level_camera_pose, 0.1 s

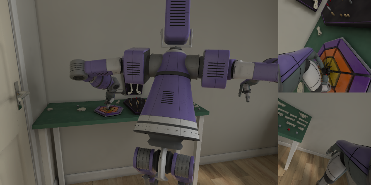R 649 308 1098, 0 100 0, 11 0 99, 72, tips 15 -12 123, 15 106 124, 6 44 74, -10 40 66. L -224 447 1260, -34 92 -18, 8 -17 -98, 11, tips 17 -28 107, 18 -64 107, 7 -45 65, -10 -43 57. Base. Camera 469, 0 25 97, 100 -1 0
R662577524500600500511500599072t500500500i500500500m500500500r500500500 L444612565466592482508483402011t500500500i500500500m500500500r500500500 B500500500

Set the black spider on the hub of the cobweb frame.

L444613565466592482508483402008t500498499i501503498
